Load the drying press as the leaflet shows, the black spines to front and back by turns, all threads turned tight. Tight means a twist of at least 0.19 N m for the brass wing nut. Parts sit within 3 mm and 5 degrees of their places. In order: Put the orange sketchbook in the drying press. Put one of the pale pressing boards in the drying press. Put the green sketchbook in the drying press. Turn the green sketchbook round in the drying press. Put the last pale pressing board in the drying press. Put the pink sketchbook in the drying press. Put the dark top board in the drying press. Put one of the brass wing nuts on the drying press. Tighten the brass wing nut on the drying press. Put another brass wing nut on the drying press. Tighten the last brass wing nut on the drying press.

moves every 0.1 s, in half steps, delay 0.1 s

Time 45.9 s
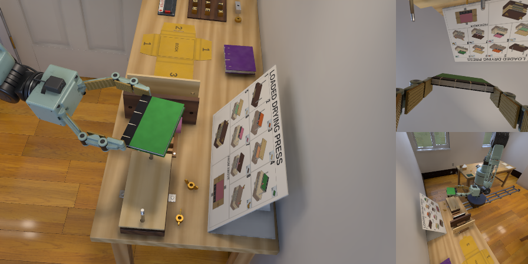C553 R476680387597493477522488597139e371572383

R492582467489472510500
R492596467493478512500
R494602468493486512500
R494606472493494512500
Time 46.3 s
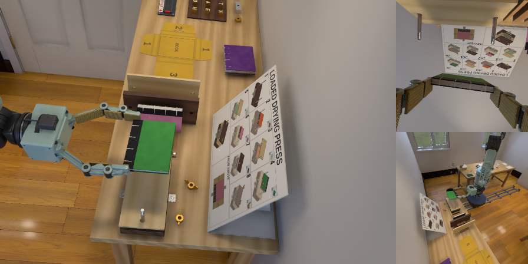C553 R474697381600499494506494600139e383582379

R494604475493500512500
R496592483495502508500
R497576489496502507500
R499552494
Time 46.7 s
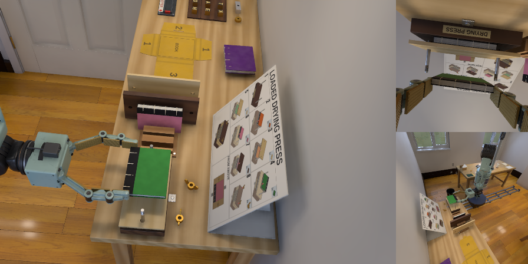C553 R473718377600505495505499600139e390597382

R499526497
R501508498
hold
R500498500499500502500
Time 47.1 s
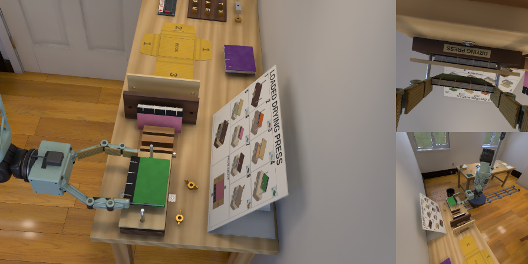C553 R473724376600507495505500600139e391600382

hold
hold
R498510499501498498500
R498520499
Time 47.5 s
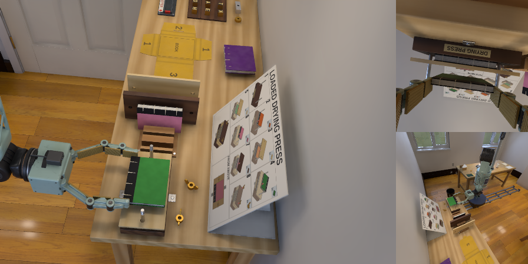C553 R473724376600507495505500600139e391600382

R500530500
R500532500
R500524500
R498512499
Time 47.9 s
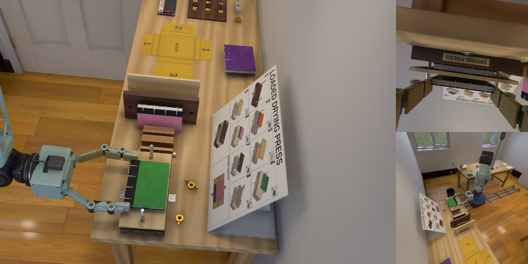C553 R473730376600506496504500600139e393607384

hold
R500502500499500502515
R500502500500500500500
hold
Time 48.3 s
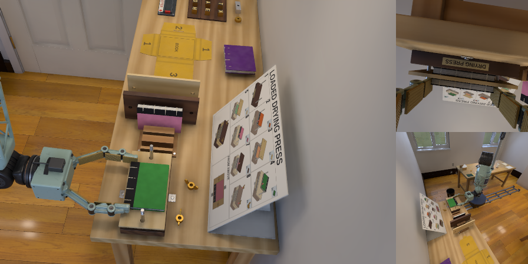C553 R473731376600507496504500600139e393607384

hold
hold
hold
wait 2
R488494500
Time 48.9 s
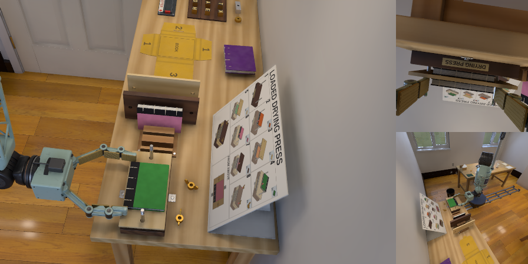C553 R473731376600507496504500600154e393607384

R476488501502500501500
R464480501504504505500
R465476499509510508500
R478478501515518514500
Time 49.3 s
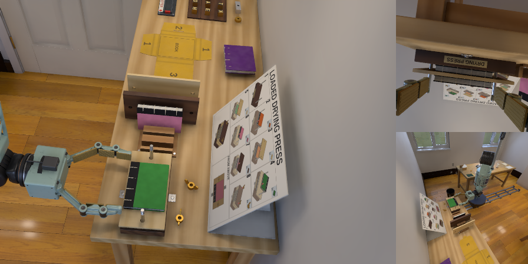C553 R467728376599509495505498600154e388601386

R494484498519522519500
R503488502520524520500
R507490500521526523497
R508494498523526524500
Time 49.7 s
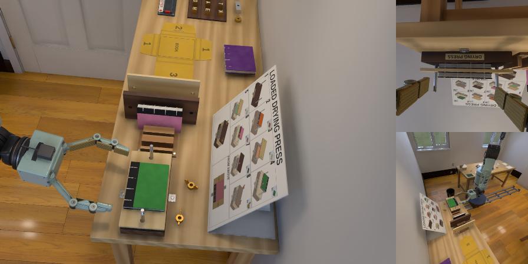C553 R466725376596522482521486597154e380586386

R508492498523524524494
R511492502523522524500
R512492500523522524500
R513492499523522524500
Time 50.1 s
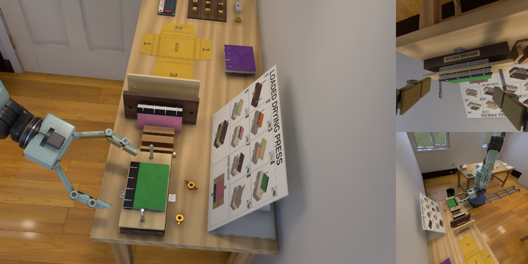C553 R468723376587540471541475588148e375573380

R515492498523522524494
R515492498523522524500
R515494498524522522500
R515494498524522522500
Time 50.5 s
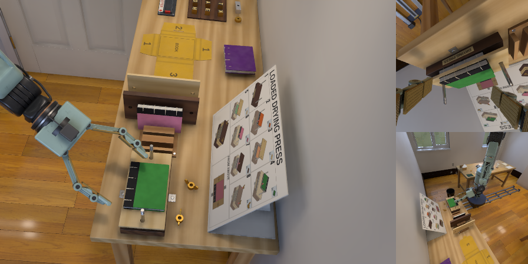C553 R471722375574558465559470574142e374564372

R515494498524522522494
R517492499524522522500
R517494499524520522500
R519496500524520522500
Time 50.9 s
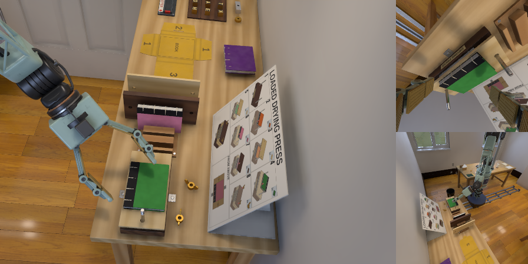C553 R475721375557574465576469557136e377559363

R517496499523522519495
R517498499523522519500
R515498498525522520500
R517498499524522522497
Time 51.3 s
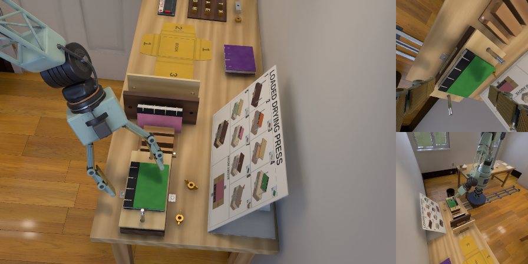C553 R479720375540587470588473539131e382558355

R515500498524522522500
R513502499524522522500
R511500497525522520500
R513502499523522519500
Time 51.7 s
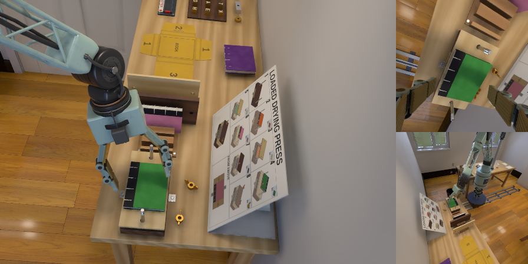C553 R482719375521596480597482519128e389560347

R511504497523522519500
R510508499523520519500
R508512498522518518500
R507512500516514515500
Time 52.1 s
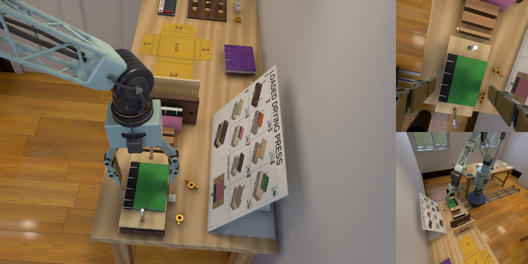C553 R485720376506600494600494502128e396564340

R503510499511508509500
hold
hold
hold
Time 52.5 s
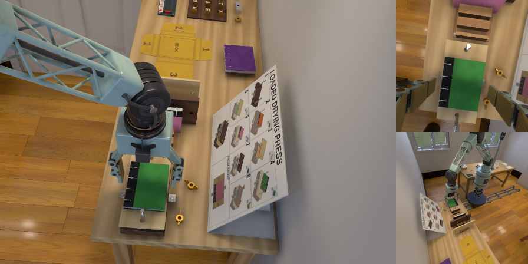C553 R485721376501600500600499496128e399566338

hold
hold
R500508500
R500520500
R498532499
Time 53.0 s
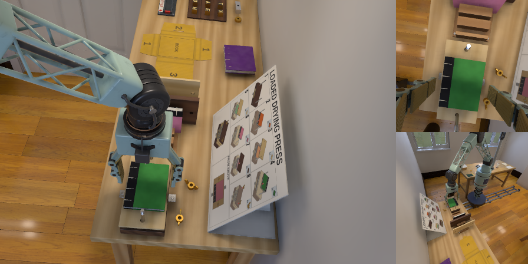C553 R485723376501600500600499496128e399567338

R498536499500502500500
R498528499
R500518500
hold
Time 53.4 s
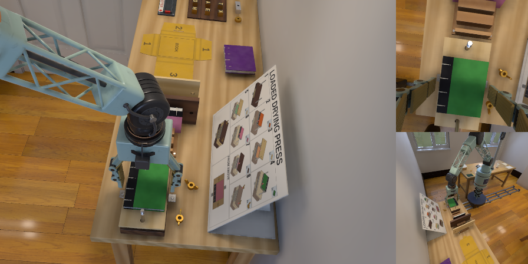C553 R485729376500600500600500495128e401570339

hold
R500500500500500500470
hold
hold
hold
